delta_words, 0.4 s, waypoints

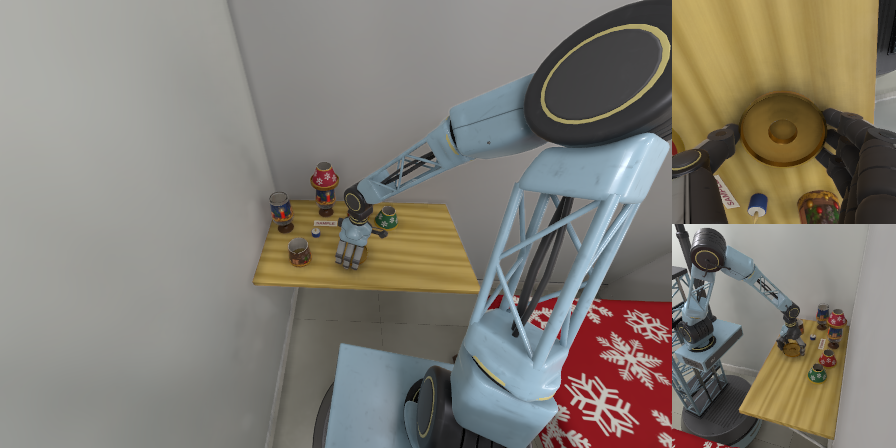R 63 697 494, -5 100 2, -35 0 -94, 112, tips 0 -70 176, 30 58 178, 0 66 179, -30 56 178. Base. Head 10 48. Camera 724, 0 74 67, 100 0 0

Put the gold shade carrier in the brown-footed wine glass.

R up 11 away 1 tipaway 0 close 16t500510501i500493500m500497500r500496500
